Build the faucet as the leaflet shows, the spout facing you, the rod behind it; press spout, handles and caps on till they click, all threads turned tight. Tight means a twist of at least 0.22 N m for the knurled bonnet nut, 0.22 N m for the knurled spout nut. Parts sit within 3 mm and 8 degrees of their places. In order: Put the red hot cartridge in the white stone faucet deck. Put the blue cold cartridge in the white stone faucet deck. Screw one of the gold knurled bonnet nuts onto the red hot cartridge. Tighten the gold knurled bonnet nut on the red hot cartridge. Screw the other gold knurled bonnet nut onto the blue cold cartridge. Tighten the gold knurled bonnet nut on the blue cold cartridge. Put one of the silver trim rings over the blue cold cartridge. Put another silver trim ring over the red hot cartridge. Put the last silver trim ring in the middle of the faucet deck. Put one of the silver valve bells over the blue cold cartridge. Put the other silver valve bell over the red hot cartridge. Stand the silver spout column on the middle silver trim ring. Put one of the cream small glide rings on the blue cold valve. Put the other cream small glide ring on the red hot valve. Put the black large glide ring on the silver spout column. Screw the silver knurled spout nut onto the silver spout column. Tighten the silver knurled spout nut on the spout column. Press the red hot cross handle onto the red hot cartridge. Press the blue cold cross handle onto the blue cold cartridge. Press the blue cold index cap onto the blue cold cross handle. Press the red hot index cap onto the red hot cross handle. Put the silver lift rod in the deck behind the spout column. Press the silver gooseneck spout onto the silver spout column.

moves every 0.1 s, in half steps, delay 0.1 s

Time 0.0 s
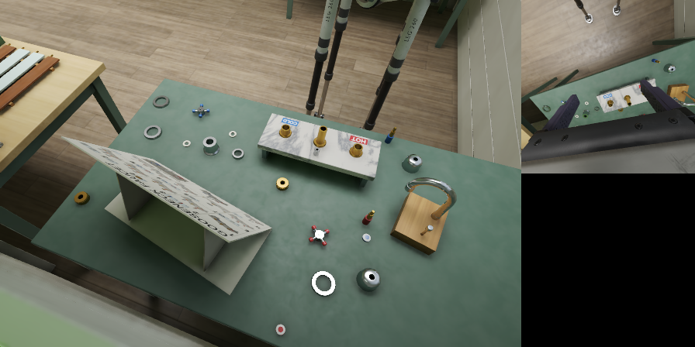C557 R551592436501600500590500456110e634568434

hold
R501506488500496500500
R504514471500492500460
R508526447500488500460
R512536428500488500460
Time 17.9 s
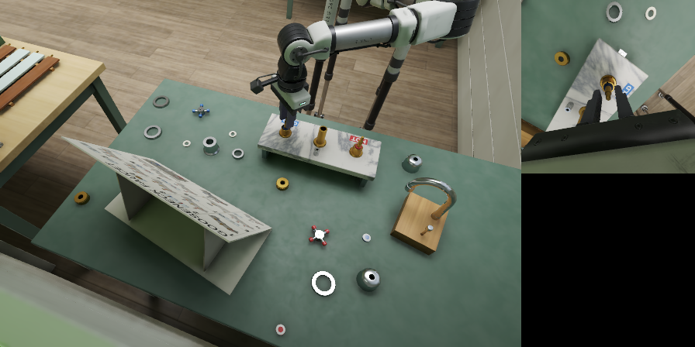C557 R518651389500600500453500588025e605589413

R498462469500472500500
R495492455500466500500
R495518445500462500500
R496534440500462500500
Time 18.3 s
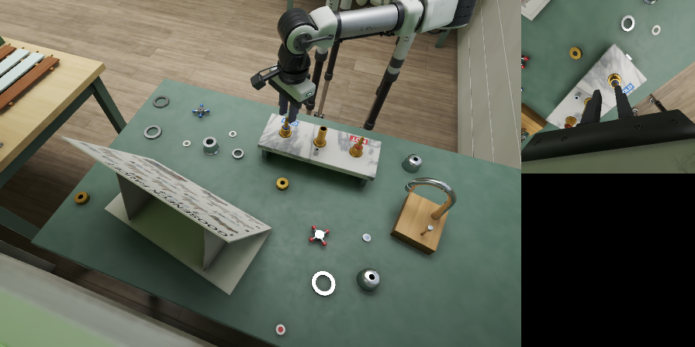C557 R518643383500600500437500578025e602585414

R494544439500462500500
R492552438500462500500
R494562439500462500500
R495570442499462502500
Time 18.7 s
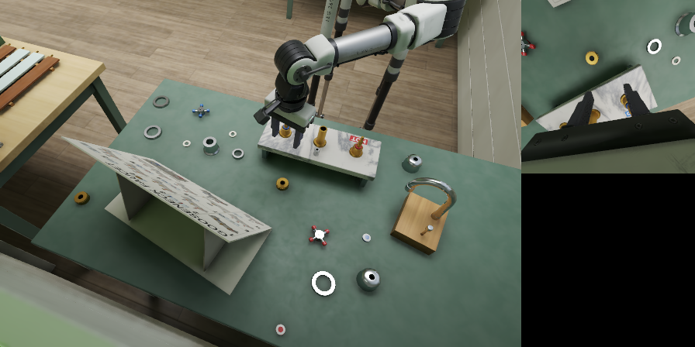C557 R517652370500600501417500556055e596590411

R495578448497464500500
R497580456498466499500
R497570473500476500500
R498554489499486502500
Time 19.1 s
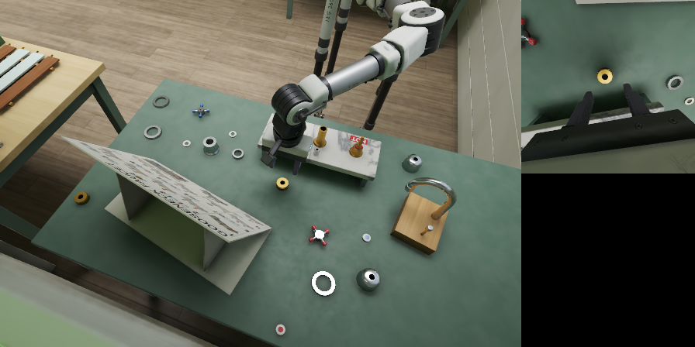C557 R516668359500600500405500532055e590600409

R500528497497494500500
hold
hold
hold
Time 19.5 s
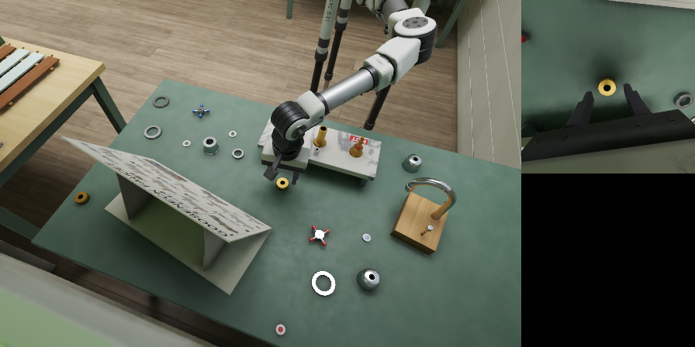C557 R516675357500600499403500526055e589604409

R500500500
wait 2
R501514496
R502528494503500500500
R501534496503498500500
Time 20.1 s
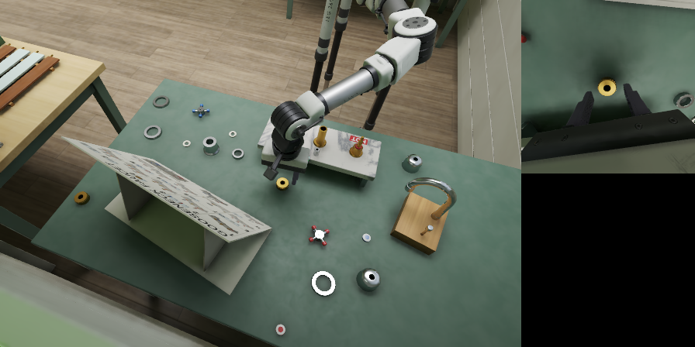C557 R516676357500600499403500526055e589604409

R500528497500498500460
R501516498500500500460
R500506500500502500460
hold
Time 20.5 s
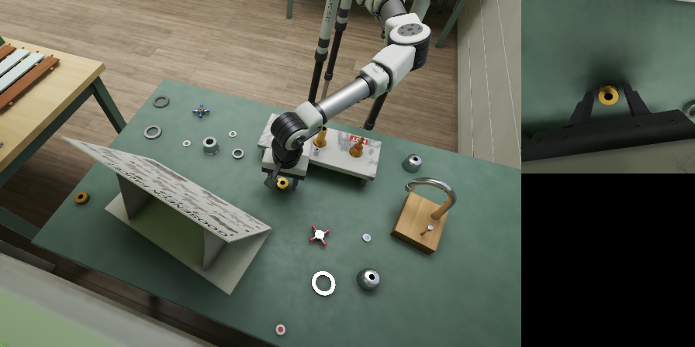C557 R516682356500600501403500525055e588607408

hold
R500500500500500500460
R500500500500500500490
R500500500500500500490
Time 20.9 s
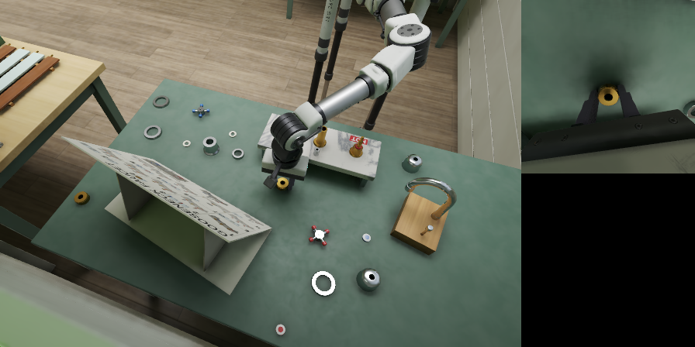C557 R516682356500600500403500526035e587608408

R500500500500500500490
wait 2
R500478500500498500500
R504454501500494500500
R515430503500486500500
R527416507500480500500
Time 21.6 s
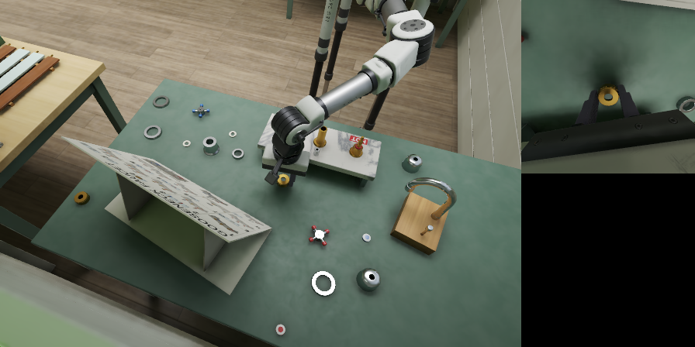C557 R516676356500600500403500523035e588605408

R542412513500474500500
R559418517500468500500
R569428520500466500500
R573436522502464501500
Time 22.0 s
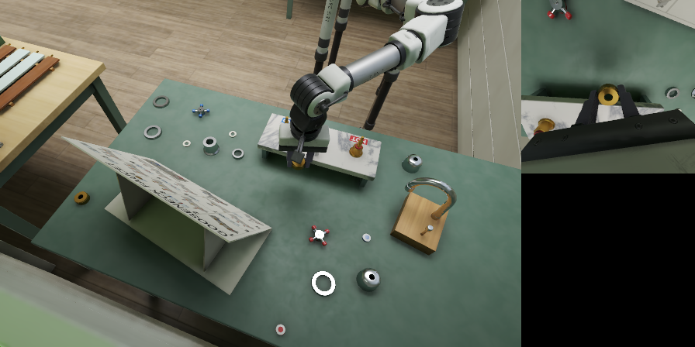C557 R527658359500600499400500501035e599594411

R577446523503464500500
R578454521501466498500
R580462522501466498500e575488526
R579468524500464500500e577502526
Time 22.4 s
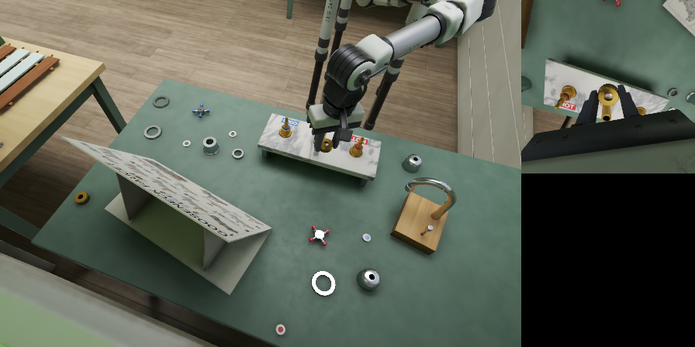C557 R543647364500600499403500475035e614584417

R577478520502464501500e571500528
R572486519502464501500e565510526
R565496519501466498500e557512526
R557508516501468498500
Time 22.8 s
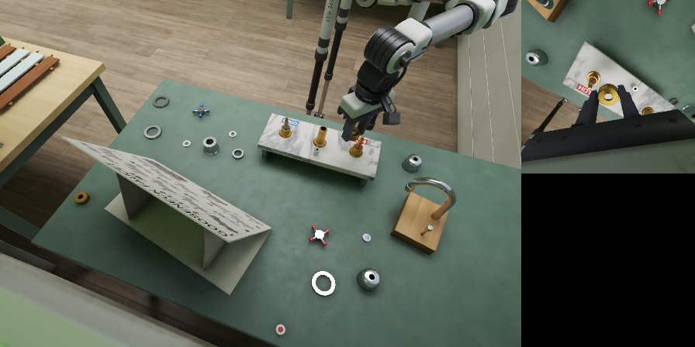C557 R559642369499600500413499450035e630584423

R535520510500474500500
R517528504500484500500
R504520501501492498500
hold
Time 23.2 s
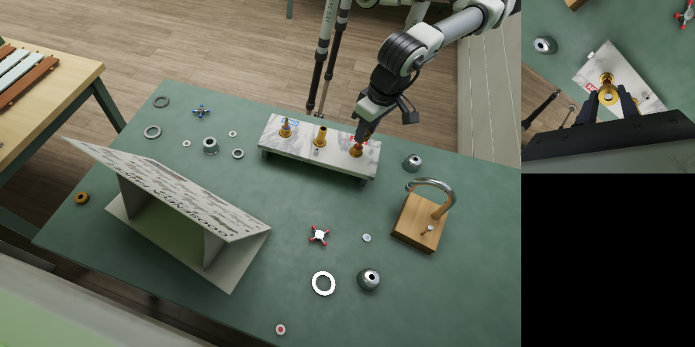C557 R566647371500600500423500437035e637586427

hold
hold
R500500500
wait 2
R502502501
R503506502
R503508502
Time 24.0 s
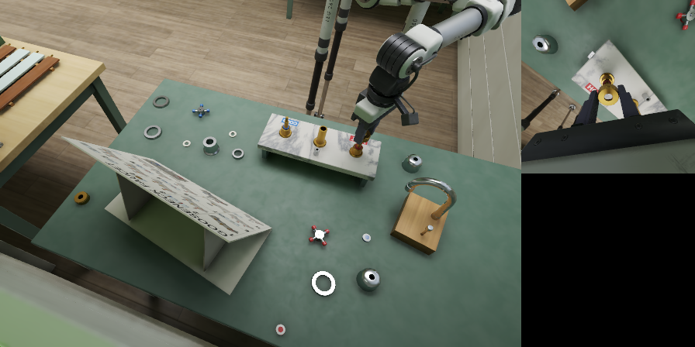C557 R566647372500600500423500436035e637586427

R502510501
R501512498
R501512498
R500510500
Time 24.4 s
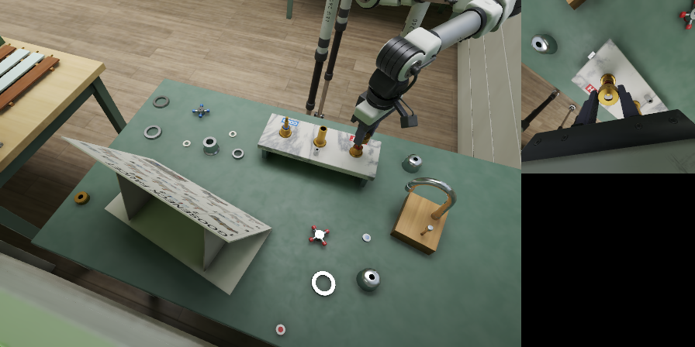C557 R566649372500600500423500436035e638587427

R499510502
R500512500
R500512500
R500510500
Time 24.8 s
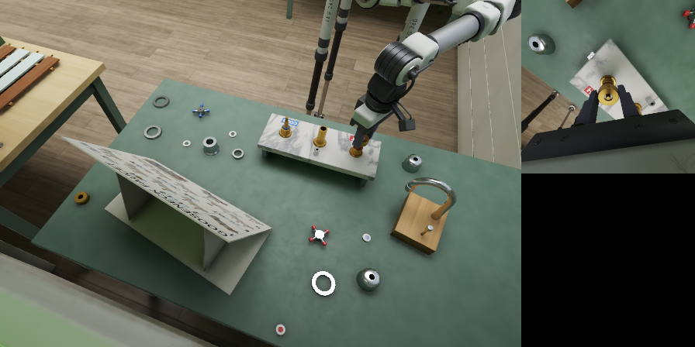C557 R566652372500600500423500436035e638588426

R500510500
R500510500
R500512500
R500512500
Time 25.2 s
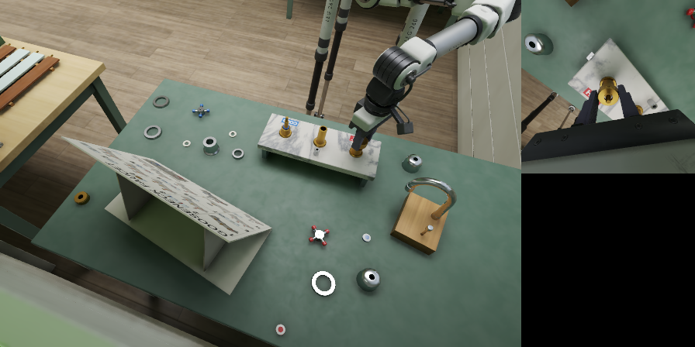C557 R566654372500600500423500436035e638589426

R500510500
R500510500
R500510500
R500510500
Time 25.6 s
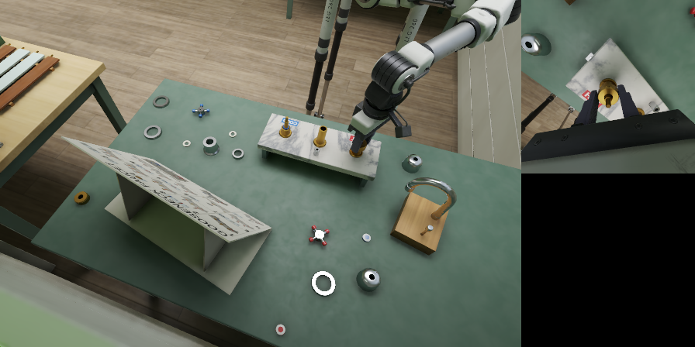C557 R566657372500600500423500436035e638590426

R500508500
R500504500
hold
hold
R500502500499546502500
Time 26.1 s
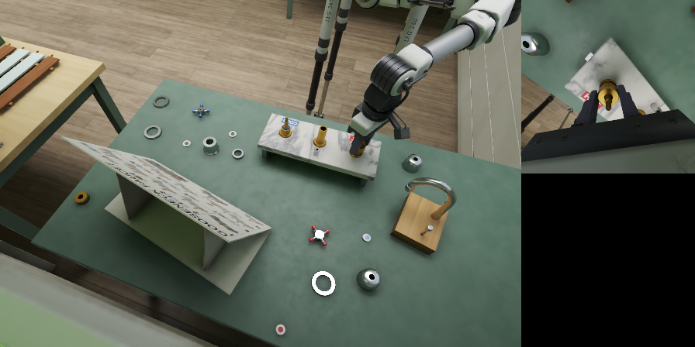C557 R566658372500600500423500436035e638591426

R498502499499592502500
R500502500499608502500
R500502500499610502500
R500502500499612502500
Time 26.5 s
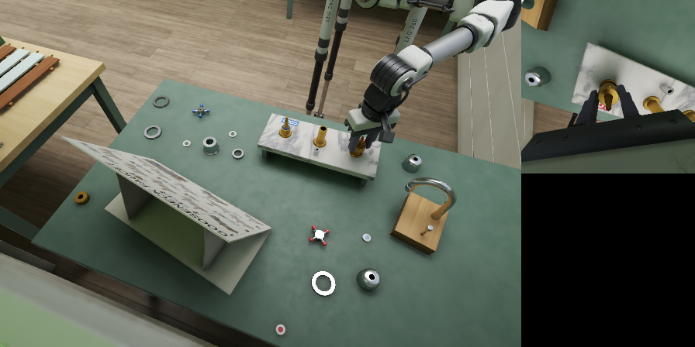C557 R566658372500600500401500484035e639594425

R502502501499612502500
R502502501500610500500
R503502500500610500500
R504502501500610500500
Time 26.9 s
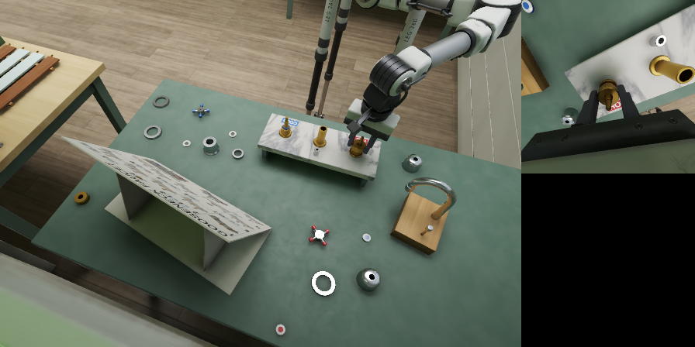C557 R565658372500600500422500562035e639597424

R504502501498606499500
R506502499498580499500
R506502499498552499500
R506502499498540499500
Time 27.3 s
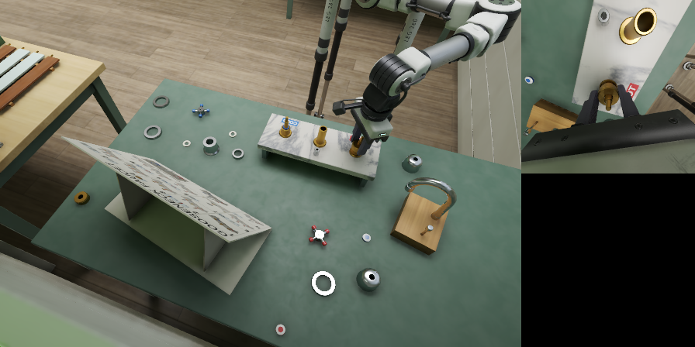C557 R565658372500600501483499599035e639600424

R507502497498538499500
R507502497498536499500
R507502497498540499500
R507502497498566499500
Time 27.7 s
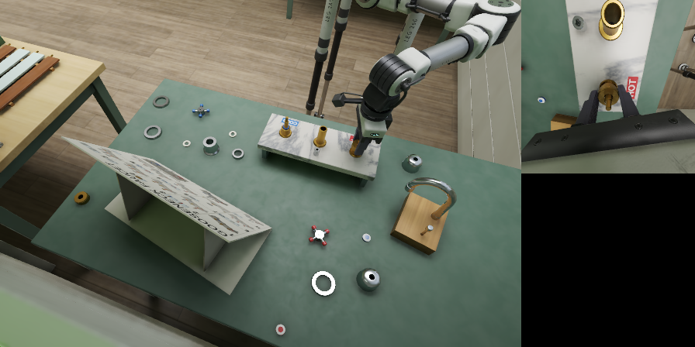C557 R565658372500600501512499599035e639601424

R507502497498594499500
R507502497497608500500
R507502497497606500500
R506502495497580500500
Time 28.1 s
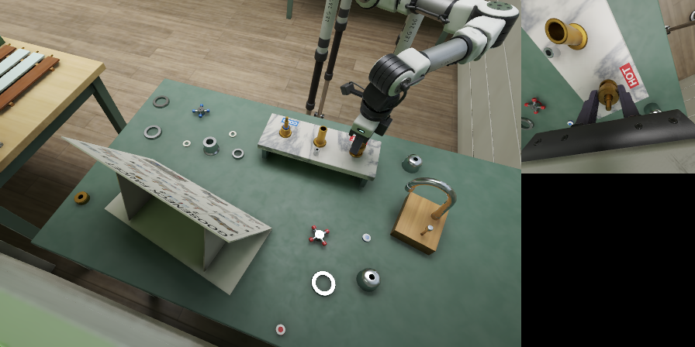C557 R565658373500600501569499573035e640603424

R506502495497552500500
R506502495497538500500
R506502495497536500500
R506502495497536500500
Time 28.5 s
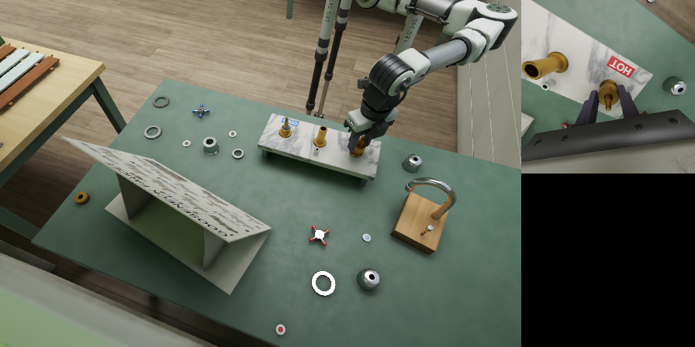C557 R566658373500600501594499534035e640604423

R506502495497542500500
R506502495497566500500
R506502495497594500500
R505502493497606500500
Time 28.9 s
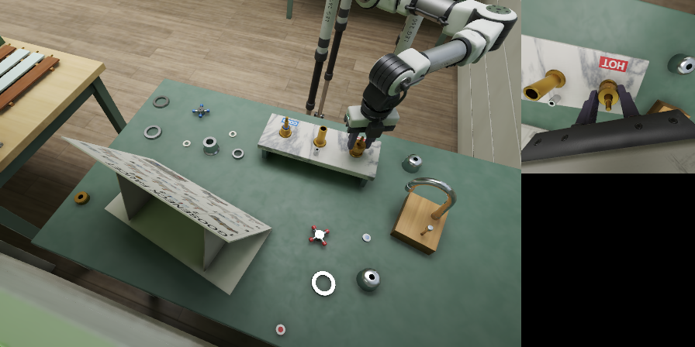C557 R566658373500600501600500498035e640605423

R505502493497602500510
R505502493499562502509
R503502495499514502500
R503502495498460499500e502504501
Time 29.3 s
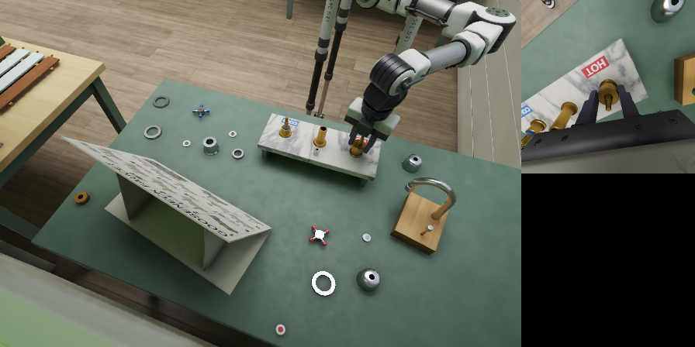C557 R566658373500600501577500437035e640607423

R503502495500420500500
R500500497500402500500
R500498500500396500500
R499498502500396500500
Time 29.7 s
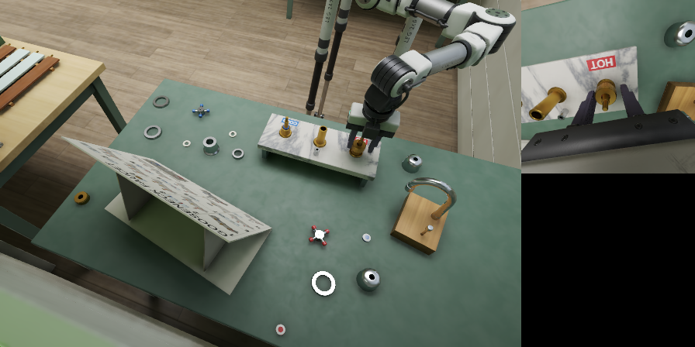C557 R567659372501600500598499480044e640606423

R500500500500396500500
R500500500500396500500
R500500500499396502500
R500500500500396503500e502496501
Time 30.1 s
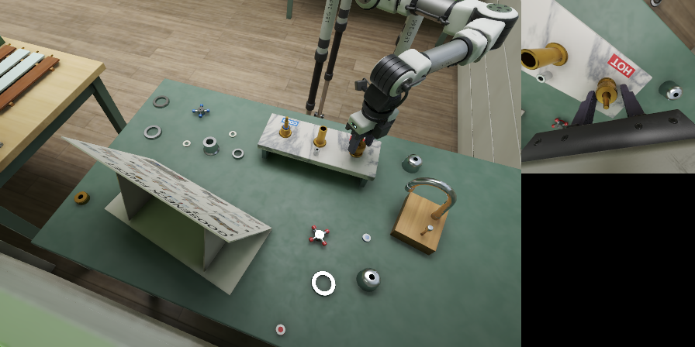C557 R566658372501600500584499555044e640604424

R500500500502396501500
R500500500502396501500
R497500500500396500500
R500500500500396500500
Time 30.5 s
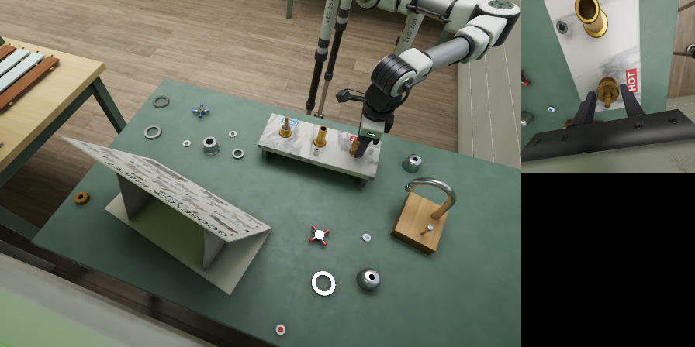C557 R566658372500600500521500598044e640602424

R500500500500396500500
R500500500502396501500e500496500
R498500499502396501500
R498500499500396500500
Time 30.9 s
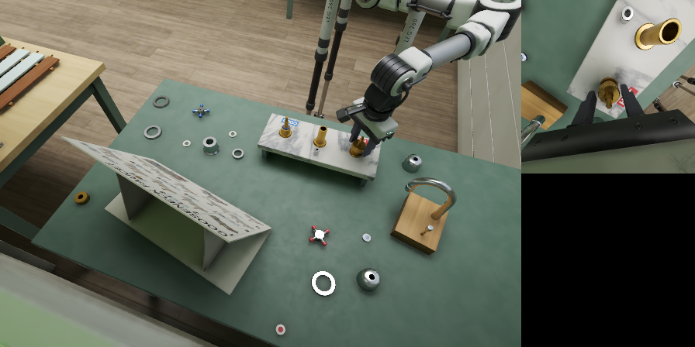C557 R566658372500600500446500584044e640599424

R500500500500396500500
R500498500500398500500
R500500500500398500500
R500500500500396500500
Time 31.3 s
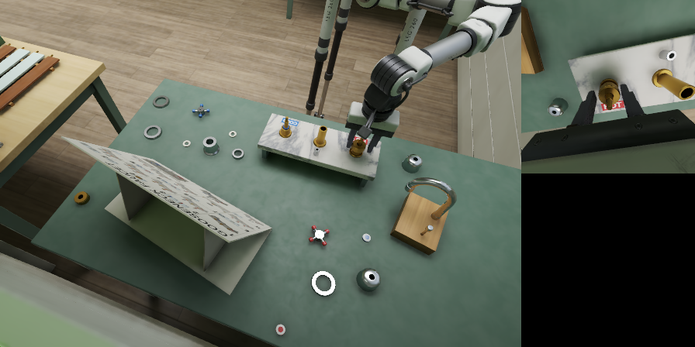C557 R566658372500600500402500521044e640596425

R500500500502396501500
R500498500502396501500
R500500500500396500500
R497500500500396500500
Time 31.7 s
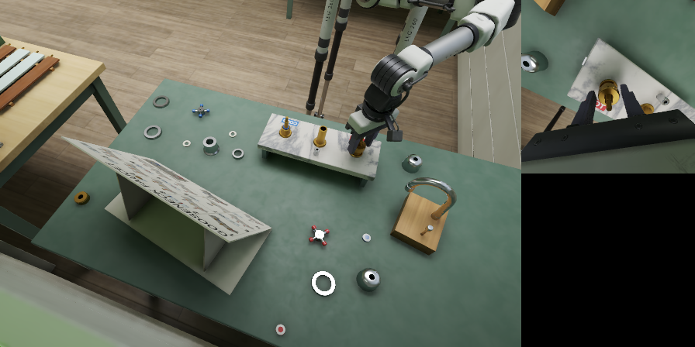C557 R566658372500600500416500446044e639592426

R498500499500396500500
R500500500502396501500
R500498500502404501460e496486502
R500500500500436500460
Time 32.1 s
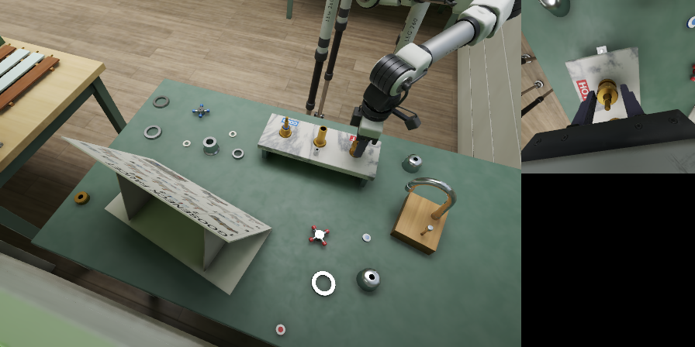C557 R566658372500600500478500402044e637587426

R500500500500474500460
R500500500500494500500
R500500500500498500463
hold
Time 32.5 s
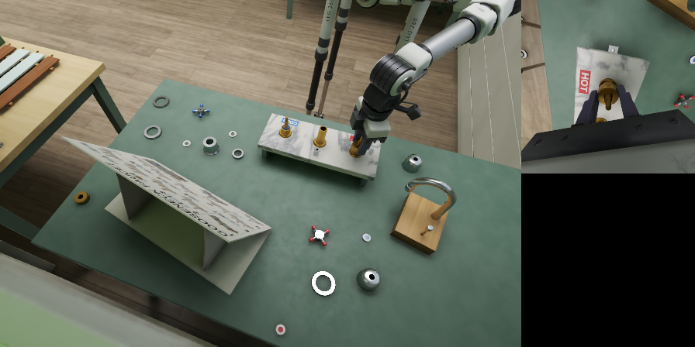C557 R566658372500600500507500400035e637586426

hold
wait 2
R500498497498544499500
R500500497498588499500
R500500497497604500500
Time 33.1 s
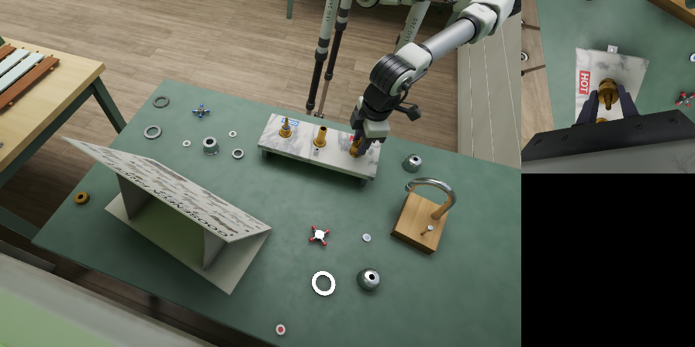C557 R566658372500600500496500400034e637586426

R501500498497606500500
R501500498497606500500
R501500498497604500500
R501500498497604500500
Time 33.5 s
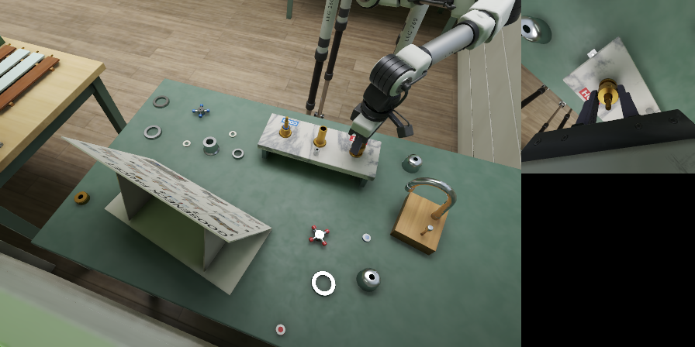C557 R566658372500600500426500432034e638591425

R501500498497604500500
R501500498499604502500
R501500498499604502500e507528497
R502500497499604502500
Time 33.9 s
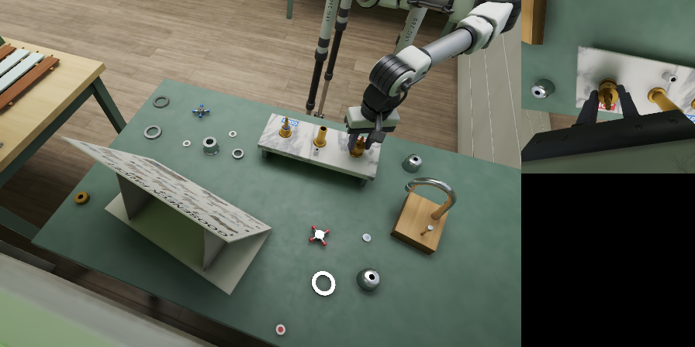C557 R566659372500600501400500504034e639595425

R502500497499604502500
R504500498499604502500
R504500498499604502500
R504500498499604502500
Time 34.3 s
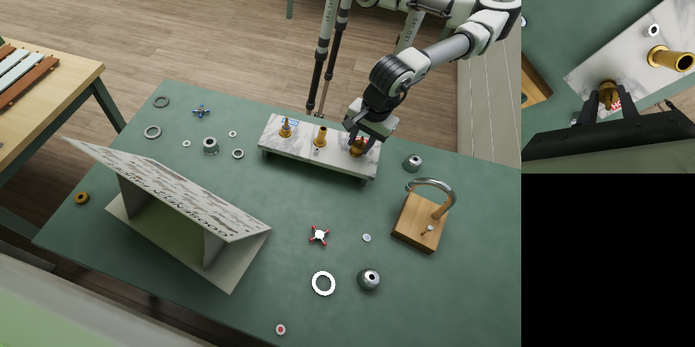C557 R566659372500600501432500573034e639599424

R504500498499604502500
R504500498500604500500
R504500498498604499500
R504500498498604499500
